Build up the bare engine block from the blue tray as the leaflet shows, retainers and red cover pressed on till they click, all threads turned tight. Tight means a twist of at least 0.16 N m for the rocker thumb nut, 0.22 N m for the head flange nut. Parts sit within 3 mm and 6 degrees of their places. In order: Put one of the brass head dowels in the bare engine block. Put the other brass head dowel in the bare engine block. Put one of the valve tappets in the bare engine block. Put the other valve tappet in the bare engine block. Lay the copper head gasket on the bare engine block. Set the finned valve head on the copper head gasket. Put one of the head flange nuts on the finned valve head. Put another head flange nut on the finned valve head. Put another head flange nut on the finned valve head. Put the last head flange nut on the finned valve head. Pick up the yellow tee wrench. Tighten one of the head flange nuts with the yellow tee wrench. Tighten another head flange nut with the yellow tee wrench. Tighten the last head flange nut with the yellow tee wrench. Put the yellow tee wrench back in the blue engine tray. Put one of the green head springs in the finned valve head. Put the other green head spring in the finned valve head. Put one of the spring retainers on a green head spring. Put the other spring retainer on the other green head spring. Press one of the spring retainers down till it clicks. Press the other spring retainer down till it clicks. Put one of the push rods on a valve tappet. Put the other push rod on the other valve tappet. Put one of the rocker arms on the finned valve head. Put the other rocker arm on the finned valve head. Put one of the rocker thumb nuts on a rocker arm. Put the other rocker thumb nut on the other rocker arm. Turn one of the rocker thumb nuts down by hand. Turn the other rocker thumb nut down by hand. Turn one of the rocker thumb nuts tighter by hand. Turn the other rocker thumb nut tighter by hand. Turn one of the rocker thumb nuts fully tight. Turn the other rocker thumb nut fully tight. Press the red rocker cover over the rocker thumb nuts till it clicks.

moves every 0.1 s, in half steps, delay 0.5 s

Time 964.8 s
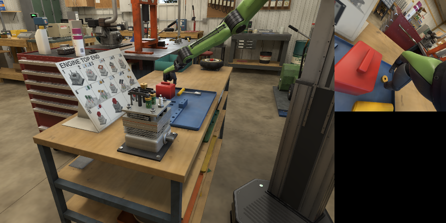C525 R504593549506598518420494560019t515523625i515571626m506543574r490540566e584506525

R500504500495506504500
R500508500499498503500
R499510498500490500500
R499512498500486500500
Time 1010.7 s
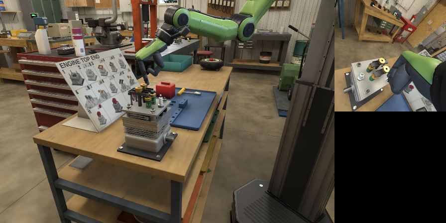C525 R484549422500600500404500471000t521544580i517552626m506543575r490540566e570509466

R514502470500494500500i501493498
R512500465498494501500i501492498
R504498459498494501500
R492498469500494500500i499503501
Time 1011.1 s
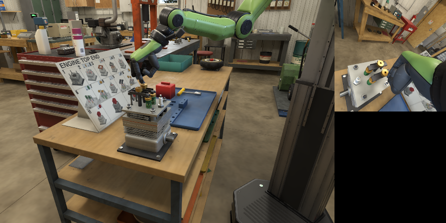C525 R481550420500600500405500470000t521544580i517551625m506543575r490540566e568508465

R491500480500496500500
R500500487500494500500
R516498499i500502501
R528494516500502500500
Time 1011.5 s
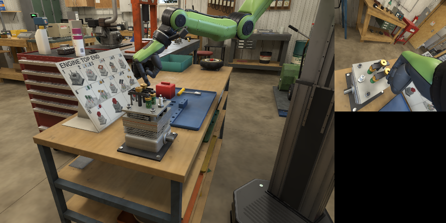C525 R484550416500600499406500466000t521543580i518541622m506543575r490540566e569508462

R523494533500508500500
R504498545500512500500i499502501
R482502542500514500500i499502501
R464504526500512500500
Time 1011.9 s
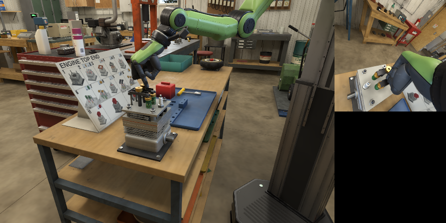C525 R483550412500600500407500463000t521543581i518544623m506543575r490540566e568506460

R466504507
R481502487500498500500
R498502480500494500500
R510500484i500499500
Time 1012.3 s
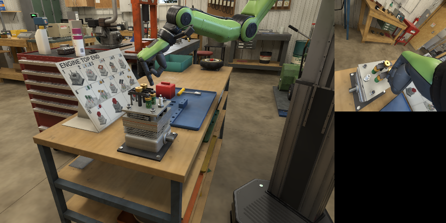C525 R487549418500600500406500467000t521544580i518546624m506543575r490540566e572511465

R516498484500496500500
R517500480500494500500i500499500
R512500473500494500500i500499500
R510500465498494501500i500501500
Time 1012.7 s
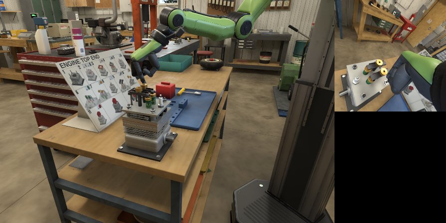C525 R481550421500600500404500471000t521544580i517548624m506543575r490540566e568507465

R501498464498494501500
R490498474i499503501
R490498482500496500500i499504502
R500498485500494500500i499505502
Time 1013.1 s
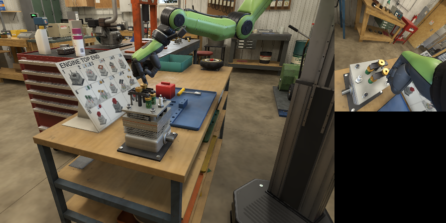C525 R483550420500600500405500468000t521544580i517547624m506543575r490540566e569508464

R513498494i499506502
R525496513500500500500
R523494533500506500500i500501500
R504498547500514500500
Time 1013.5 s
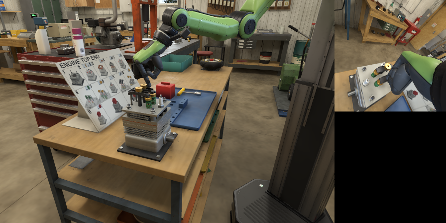C525 R484550413501600500407500464000t521543581i518542623m506543575r490540566e568507461

R482502543500514500500
R467504527500510500500i500502501
R466504507i500502501
R481502485500500500500
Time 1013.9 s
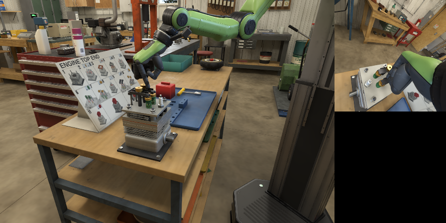C525 R487549414500600500407500463000t521544580i517548625m506543575r490540566e571510463

R498500480500496500500
R510498486500494500500
R514498485i499501500
R514500479498494501500i499501500
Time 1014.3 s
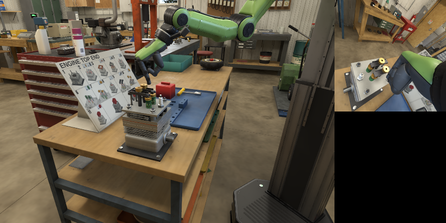C525 R483550422500600500404500471000t521544580i518546624m506543575r490540566e569509466

R512500473500494500500
R510500465498494501500i500499500
R502500461498494501500
R493498471
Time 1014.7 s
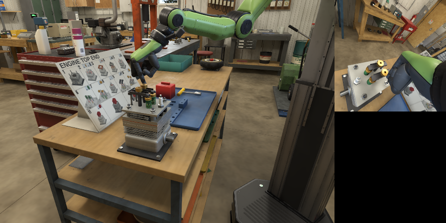C525 R482550420501600500405501470000t521544580i518547624m506543575r490540566e568507464

R488500487500498500500i499506502
R491500497i499507503
R495500504i499506502
R497500505i499506502
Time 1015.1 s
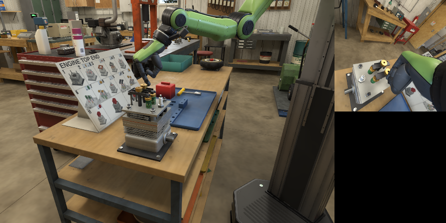C525 R484550416500600500406500466000t521544580i518541622m506543575r490540566e569508462

Ri498507502
R499500503501498502500
R504500494501496502500i498507502
R514498498500496500500i498508502
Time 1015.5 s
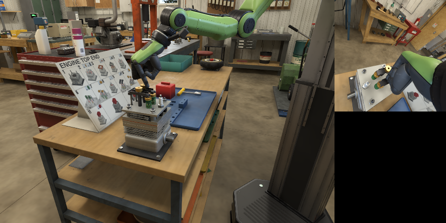C525 R483550413501600500407501464000t521543580i518543623m506543575r490540566e568506460

R525496511500500500500i498507502
R522496529500506500500i499503501
R506498544500512500500i500499500
R485500545500514500500
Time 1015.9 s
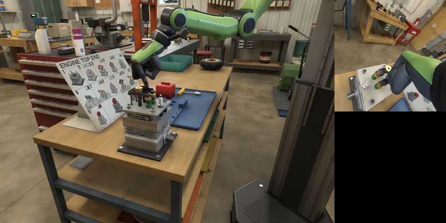C525 R483550413500600500407500464000t521543580i518544623m506543575r490540566e568506460

R465504530500512500500
R465504509
R479502488500498500500
R498502480500494500500
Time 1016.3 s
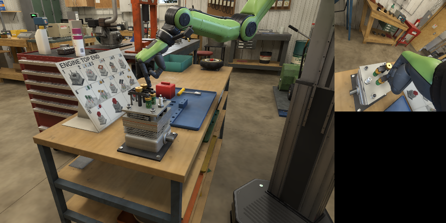C525 R487549417500600500406500465000t521544580i517550625m506543575r490540566e572510465

R510500484
R516498484500496500500
R515500482500494500500
R513500475500494500500
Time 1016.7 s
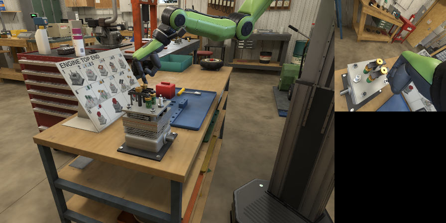C525 R482550422500600499404500472000t521544580i517548625m506543575r490540566e568508466

R512500467499494498500
R510502459497494499500
R506502454498494501500
R506502454
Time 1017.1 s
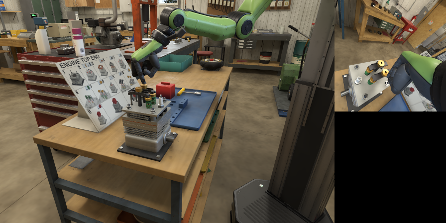C525 R482550420500600500405500469000t521544580i517550625m506543575r490540566e568508464

R508500453497496499500i501494498
R513500454i501494498
R515500453i501494498
Ri501494498
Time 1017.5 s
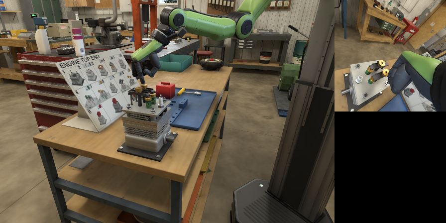C525 R482550419500600500406500466000t521544580i516553626m506543575r490540566e568507463

R516500459500500500500
R510500472500504500500
R507500483500508500500
R506498492500508500500i501496499
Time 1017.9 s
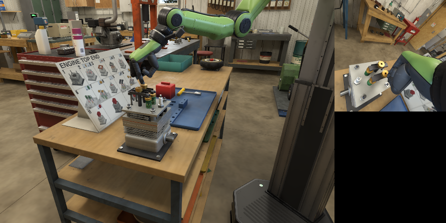C525 R481550419500600500406500465000t521544580i517549625m506543575r490540566e567506462

R504498501500508500500
R501500510498506501500
R500496513498506501500i501496499
R504488511i500498499
